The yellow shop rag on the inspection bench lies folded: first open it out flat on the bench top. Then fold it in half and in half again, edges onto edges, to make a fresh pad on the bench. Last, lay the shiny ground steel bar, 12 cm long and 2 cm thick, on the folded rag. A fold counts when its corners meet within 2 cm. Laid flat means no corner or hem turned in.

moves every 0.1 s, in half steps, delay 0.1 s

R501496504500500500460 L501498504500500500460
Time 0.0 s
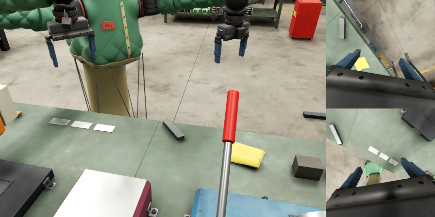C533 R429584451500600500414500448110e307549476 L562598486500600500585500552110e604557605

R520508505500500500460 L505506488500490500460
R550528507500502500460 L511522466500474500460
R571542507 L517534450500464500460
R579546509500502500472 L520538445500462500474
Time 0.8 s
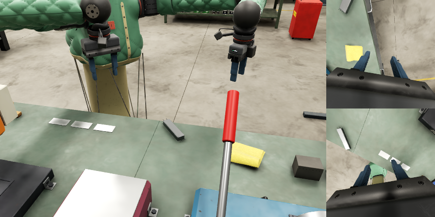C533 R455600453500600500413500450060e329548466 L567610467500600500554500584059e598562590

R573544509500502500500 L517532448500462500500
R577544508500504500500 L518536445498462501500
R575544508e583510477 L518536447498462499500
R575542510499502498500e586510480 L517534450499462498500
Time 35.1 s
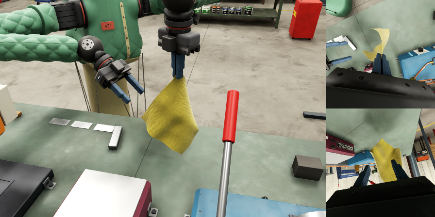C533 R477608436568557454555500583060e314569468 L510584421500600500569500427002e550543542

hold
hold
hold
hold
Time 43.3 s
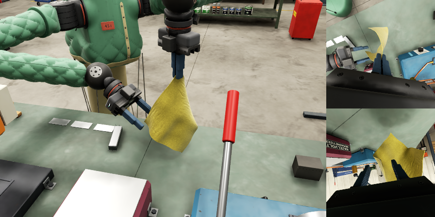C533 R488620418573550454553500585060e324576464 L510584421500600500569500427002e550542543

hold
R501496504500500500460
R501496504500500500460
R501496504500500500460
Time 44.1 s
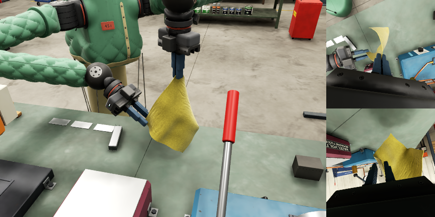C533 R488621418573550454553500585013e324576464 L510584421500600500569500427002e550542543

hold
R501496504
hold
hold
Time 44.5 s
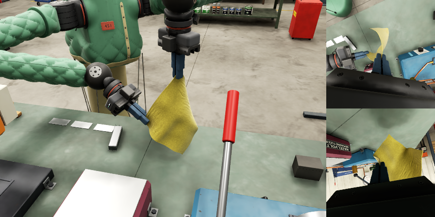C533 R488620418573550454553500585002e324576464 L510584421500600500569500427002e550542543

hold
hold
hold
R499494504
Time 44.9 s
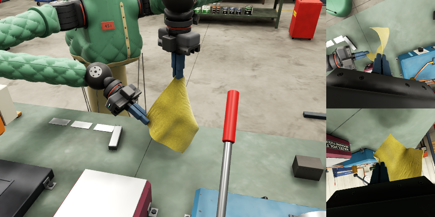C533 R488620418573550454553500585002e324576464 L510584421500600500569500427002e550542543

hold
hold
hold
hold
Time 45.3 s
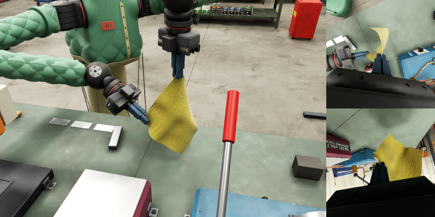C533 R488620418573550454553500585002e324575464 L510584421500600500569500427002e550542543

hold
hold
hold
hold
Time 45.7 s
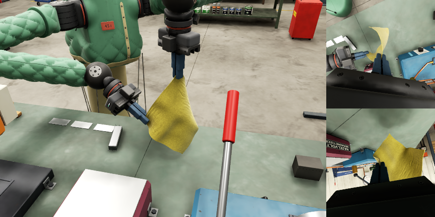C533 R488620418573550454553500585002e324576464 L510584421500600500569500427002e550542543

hold
hold
hold
hold
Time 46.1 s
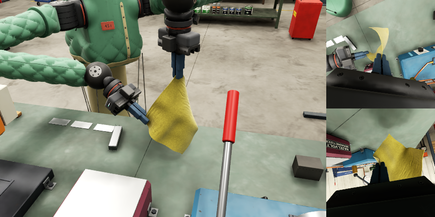C533 R488620418573550454553500585002e324576464 L510584421500600500569500427002e550542543

hold
hold
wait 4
R492488500499500513500 L501500496493512506500
R482478497500498523500 L499504488487524512500
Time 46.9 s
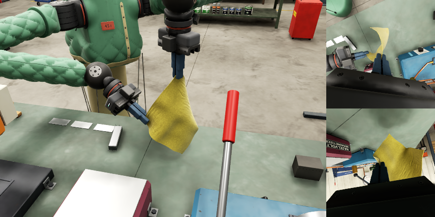C533 R488620418573551454553501585002e324574464 L510584421499600499568500427002e551543543

R479472498502498529500 L500506485483528515500
R477474498502498531500e520446497 L500506485483528515500
R478476496502498531500e524452495 L500508485485528514500
R476478496502498529500e528456496 L498508484485528514500
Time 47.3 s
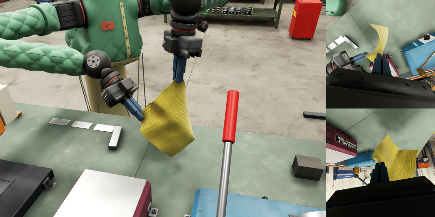C533 R483616417563564456551509586002e325564464 L510586417489599490553498415002e554547544

R474480497502498529500 L495512483485528514500
R476478496502498529500 L496510485483528515500
R478478496500496531500 L498512486483530515500
R478480496500498531500 L500512485483528515500
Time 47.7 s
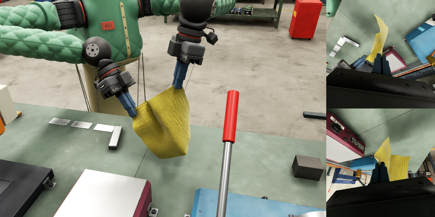C533 R477611415547578459545519587002e329553464 L509589413473595483532492406002e558557544

R479482498502498529500 L498512484486528516500
R477482498502498529500 L496514485485528514500
R474482495502498529500 L494516485485528514500
R476482494500498529500 L496516485483528515500
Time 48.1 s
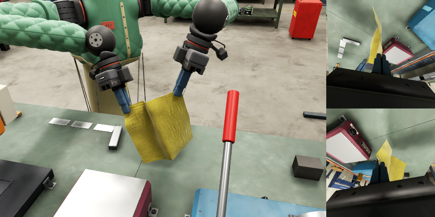C533 R473609414532586460540526588002e332549464 L508592409460590481515486402002e558563543

R479484498500498529500 L496518487485528514500
R478484496500498531500e546476493 L496518487485528514500
R478486496502498531500e546472495 L494518487483528515500
R478488496502498529500 L494520487485528514500
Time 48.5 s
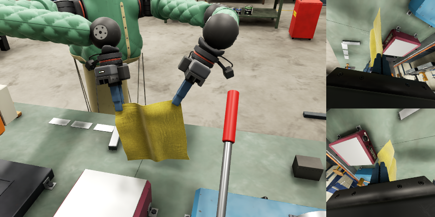C533 R468606413513592462531533589002e338543464 L507597405446582481496475403002e555572540

R479488498502498529500 L496520487485528514500
R478488496501500527500 L494520487487526512500
R487492499500500516500 L498510494491514507500
L497502503497506503500
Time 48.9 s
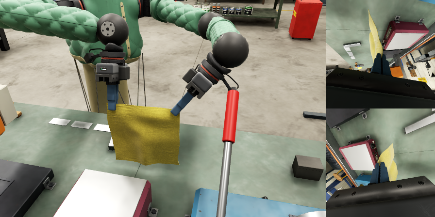C533 R463604411494593464523537590002e344537464 L506602401434574486480464409002e548579536

hold
hold
R499496504
hold
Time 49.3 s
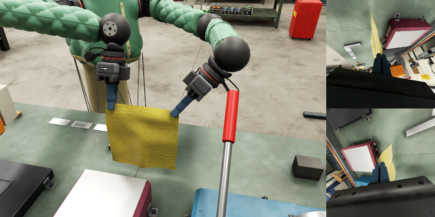C533 R462604411491593464522537590002e345536464 L506602401433573486478463410002e547579535

hold
hold
hold
hold
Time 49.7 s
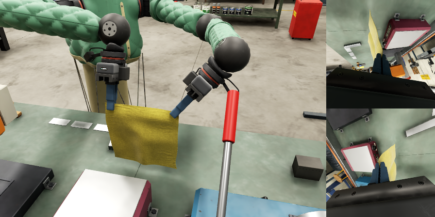C533 R462604411491593464522537590002e345537464 L506603400433573486478463410002e547579535

hold
hold
hold
hold
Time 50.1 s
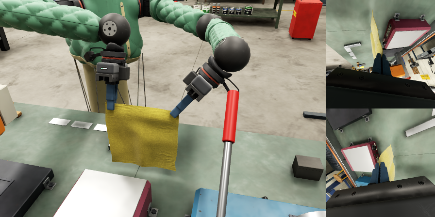C533 R462604411491593464522537590002e345537464 L506603401433573486478463410002e547579535

hold
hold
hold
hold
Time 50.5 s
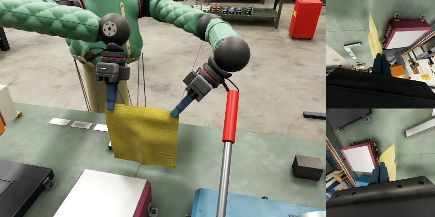C533 R462604411491593464522537590002e345537464 L506603401433573486478463410002e547579535

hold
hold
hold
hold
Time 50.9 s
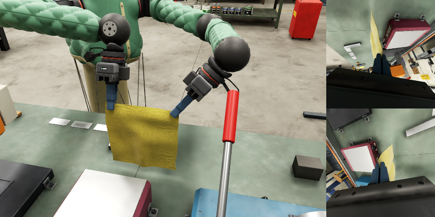C533 R462604411491593464522537590002e345537464 L506603401433573486478463410002e547579535

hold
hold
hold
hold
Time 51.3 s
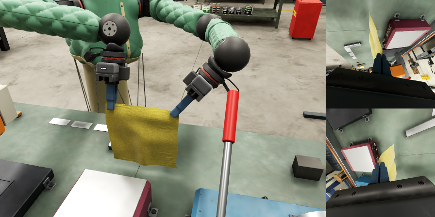C533 R462604411491593464522537590002e345537464 L506603401433573486478463410002e547579535

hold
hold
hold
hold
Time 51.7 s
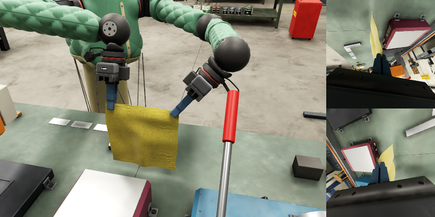C533 R462604411491593464522537590002e345537464 L506603401433573486478463410002e547579535

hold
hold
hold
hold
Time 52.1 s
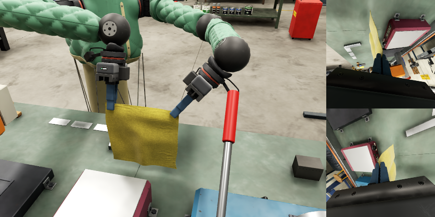C533 R462604411491593464522537590002e345537464 L506603401433573486478463410002e547579535

R508520514 L511518516
R515544531498500501500 L521542530498498499500
R519552553 L525552551
R520548571 L522546571
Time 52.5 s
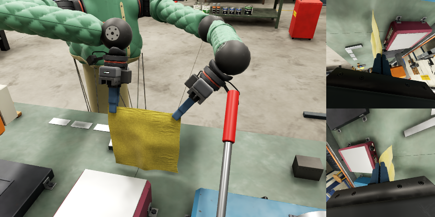C533 R464610415491593463522538590002e347539463 L509609404434573485478462410002e556586541

R517546583498500501500e528514490 L519544582498500501500
R515546585496500501500e533510491 L518546586496500501500
R515546583496500501500 L517546584
R516550579496500501500 L518550578497500503500
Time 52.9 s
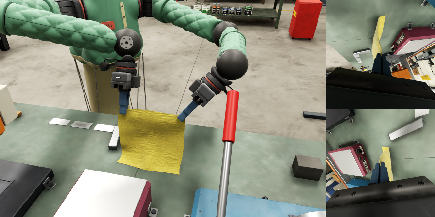C533 R468621432491592461522540589002e351540461 L513620421433573483479460411002e574596557

R515556570496500501500 L515556570494500502500
R513560563494500502500 L516558564494502502500
R512560559494500502500e553524487 L515560562494502502500
R513562561494500502500e557524488 L513562561494500502500
